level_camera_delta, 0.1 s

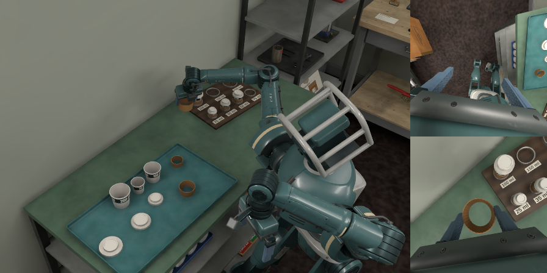R -57 1264 1616, -16 91 39, 92 0 38, 67. L 151 994 698, 0 100 0, -44 0 90, 110. Base. Camera 1422, 2 67 74, 100 -2 0

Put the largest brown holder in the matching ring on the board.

R527500549500508500499 L500500500 B500500500
